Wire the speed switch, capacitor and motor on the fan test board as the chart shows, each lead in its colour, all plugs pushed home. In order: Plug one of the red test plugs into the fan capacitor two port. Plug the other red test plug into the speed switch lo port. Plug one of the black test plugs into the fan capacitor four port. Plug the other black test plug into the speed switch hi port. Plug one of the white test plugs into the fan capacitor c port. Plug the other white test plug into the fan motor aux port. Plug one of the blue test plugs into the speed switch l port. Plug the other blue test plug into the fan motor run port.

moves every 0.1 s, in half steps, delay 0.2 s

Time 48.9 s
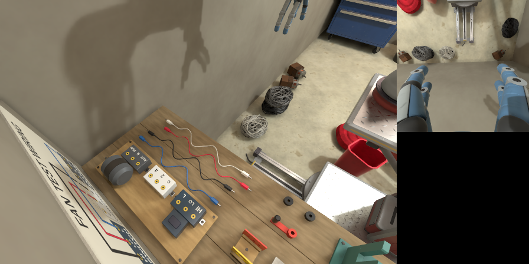C552 R594596457500600500433500426126t518426647i518574647m482574647r482426647e648479401

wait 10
B501500504
B502500515
B504500531
B505500547
B507500560
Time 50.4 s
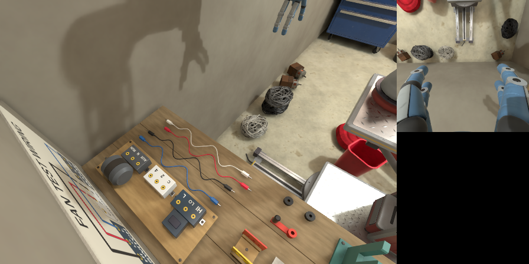C552 R590596455500600500435500424126t518426647i518574647m482574647r482426647e647479400

B509499570
B510499576
B510498578
B509498576
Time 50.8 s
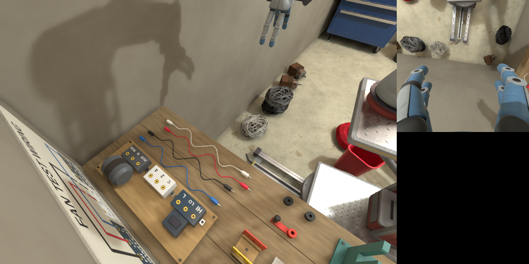C552 R570596433500600500449500414126t518426647i518574647m482574647r482426647e635479390

B508498571
B507498562
B505497550
B504498535
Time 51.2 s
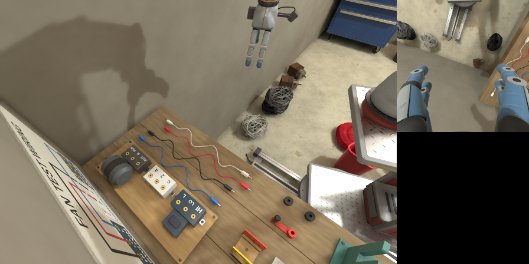C552 R550596403500600501468501405126t518426647i518574647m482574647r482426647e623479375

B502500519
hold
hold
hold
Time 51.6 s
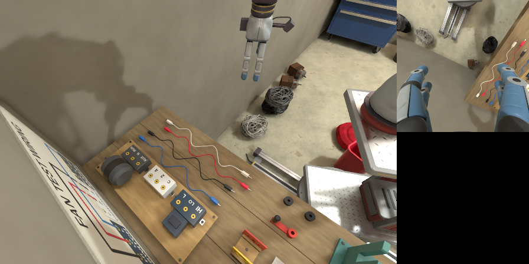C552 R544596390500600501477500403126t518426647i518574647m482574647r482426647e618479366

hold
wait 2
R500498500e504504498
Re506508497
Re510512497
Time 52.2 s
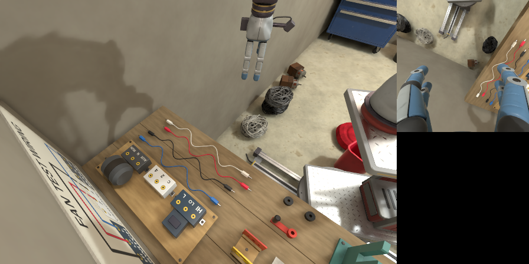C552 R544596390500600500476500403126t518426647i518574647m482574647r482426647e619479366

Re512514495
R502500500e514520495
Re516524494
Re517528492
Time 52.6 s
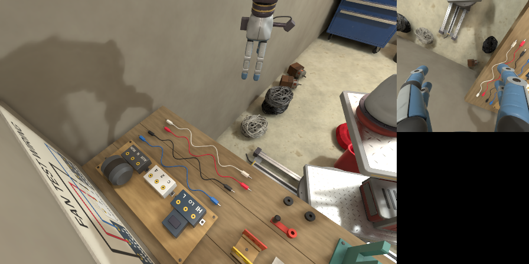C552 R544595390499600500476500403126t518426647i518574647m482574647r482426647e620481366

Re517532492
R500498500e517534492
Re515536493
Re515536493
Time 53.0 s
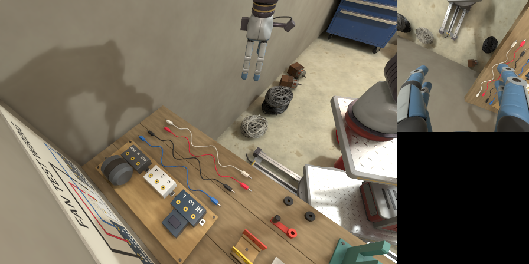C552 R544595390499600500476500403126t518426647i518574647m482574647r482426647e623487364

R500500500e516538494
Re514538495
Re512534495
R500500500e510530495
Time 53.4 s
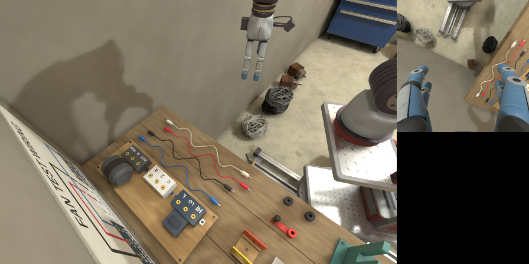C552 R544595390499600500476500403126t518426647i518574647m482574647r482426647e627494363

Re506526497
R498502500e504520498
Re502514498
R500502500
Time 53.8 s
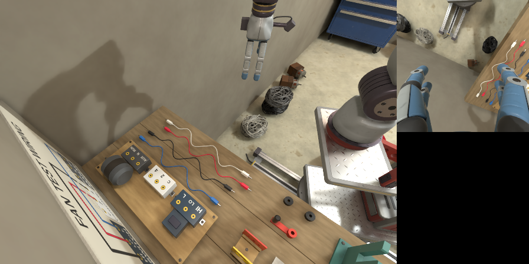C552 R544595390500600500476500403126t518426647i518574647m482574647r482426647e629500362

hold
hold
hold
R471516493500504500500t500502500i500499500m500499500r500501500
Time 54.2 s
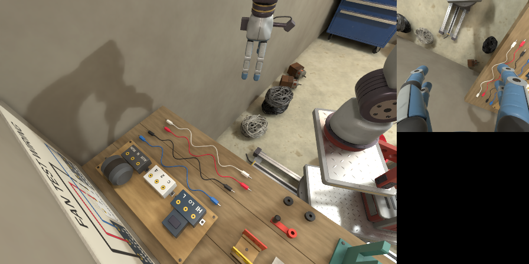C552 R544595390500600500476500403126t518426647i518574647m482574647r482426647e630502362

R440532484500510498500t500505500i500495500m500495500r500505500
R413548476500514498500t500508500i500492500m500492500r500508500
R407550473500516498500t500510500i500490500m500490500r500510500
R401554469498518500500t500510500i500490500m500490500r500510500
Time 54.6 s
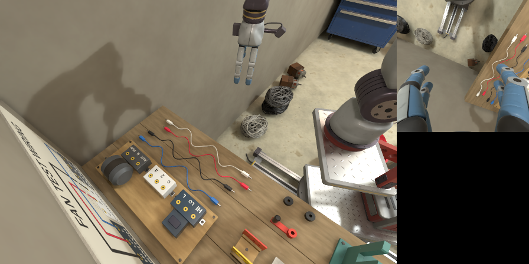C552 R537599388501600500472500404124t518430647i518570647m482570647r482430647e624503363

R399556470498518500500t500508500i500489500m500489500r500511500
R399554472498518500500t500506500i500489500m500489500r500511500
R399554472500518500500t500505500i500489500m500489500r500511500
R401554471500518500500t500505500i500489500m500489500r500511500
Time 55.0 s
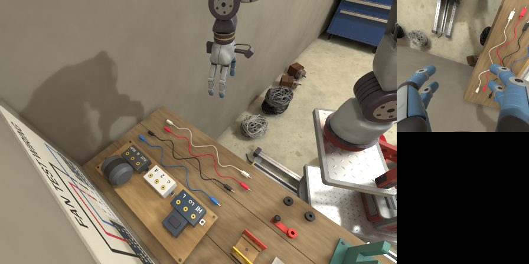C552 R520609383502600500462500407102t518441647i518559647m482559647r482441647e604508366

R401556469498516500500t500507500i500489496m500489496r500511496
R403560471498516500500t500508500i500489492m500489492r500511492
R405562471498516500500t500509500i500489488m500489488r500511488
R407568473500516500500t500509495i500490487m500490487r500510487
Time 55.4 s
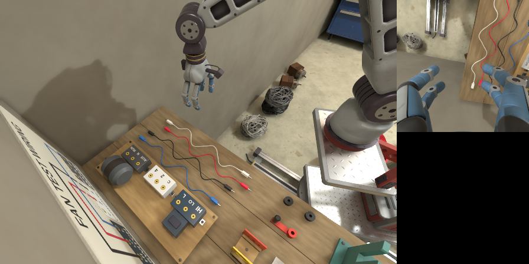C552 R497621376503600498450500413078t518449647i518543645m482543645r482457645e583518366

R411572474500516500500t500508492i500490491m500490491r500510491
R419576478500514500500t500508489i500491496m500491496r500509496
R430578481498512500500t500509488i500497499m500497499r500503499
R446570485498510502500t500510491i500497499m500497499r500503499
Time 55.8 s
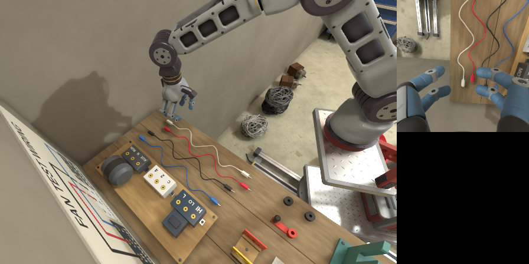C552 R479635371504600498440501420053t518461641i518529631m482529631r482471631e565533365

R463558489500508502500t500509496
R479532494t500504501i500497499m500497499r500503499
R492516497t500501503i500488496m500488496r500512496
Rt500495499i500500501m500500501r500500501
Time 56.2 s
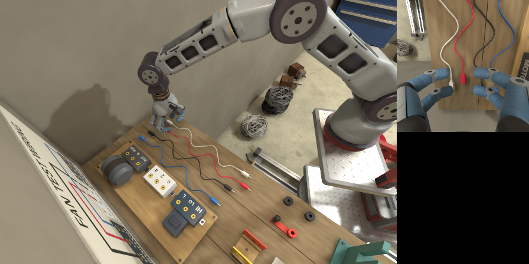C552 R469648368504600497435500424037t518472631i518526630m482526630r482474630e553547364

Rt500499498i500502501m500502501r500498501
Rt500503498i500505502m500505502r500495502
Rt500505499
Ri500501500m500501500r500499500
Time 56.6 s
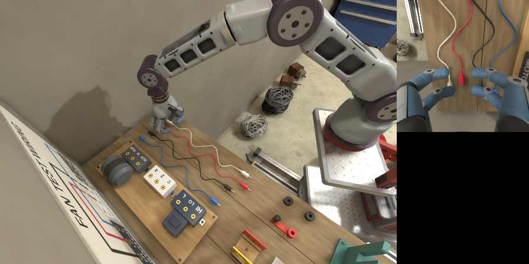C552 R468649368503600497435500424036t518470631i518522630m482522630r482478630e552548363

R498510504t500505500i500497500m500497500r500503500
R497528506t500504499i500496499m500496499r500504499
R495542511500502500500t500501500i500499500m500499500r500501500
R495548511t500500499i500498499m500498499r500502499
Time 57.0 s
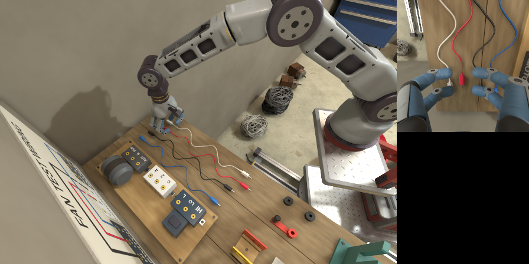C552 R468650368503600497435500424030t518477631i518523630m482523630r482477630e552548364

R497546510500502500500t500504498i500493497m500493497r500507497
R497544506t500499500i500500501m500500501r500500501
R498538502t500502500i500496499m500496499r500504499
R500534500t500499502i500504502m500504502r500496502
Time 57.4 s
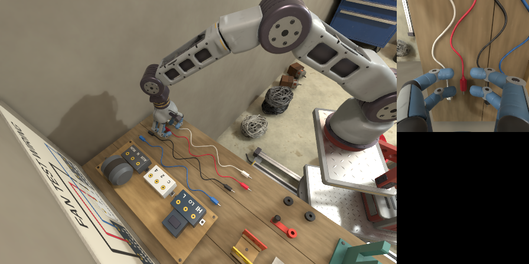C552 R467660370503600497434500424023t518479629i518518629m482518629r482482629e549553365

R502526500t500500501
R500514500i500503501m500503501
R500508500m500503502
Rr500497502
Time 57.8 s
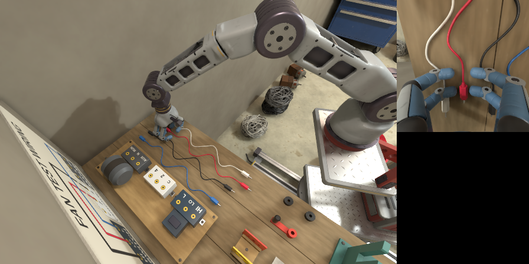C552 R467665370503600497434500425026t518479630i518521630m482519629r482481629e547556365

Rm500504503r500496503
Rt500503500i500499500m500501502r500499502
Rt500506501i500496501m500497502r500503502
hold
Rt500504500i500495500m500496501
R500510500498500498500t500503500i500495500m500496501r500504501
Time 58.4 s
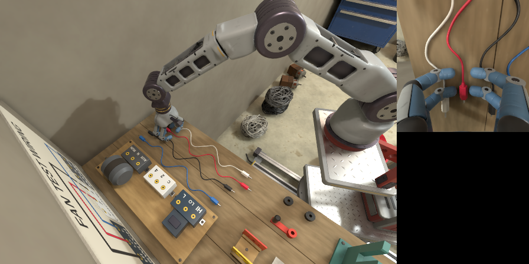C552 R467665370503600498434500425024t518480630i518521630m482519629r482481629e547556365

Rt500503500i500495500m500496501r500504501
Rt500503500i500495500m500496501
R502508500t500503500i500495500m500496501r500504501
Rt500503500i500495500m500501501r500499501
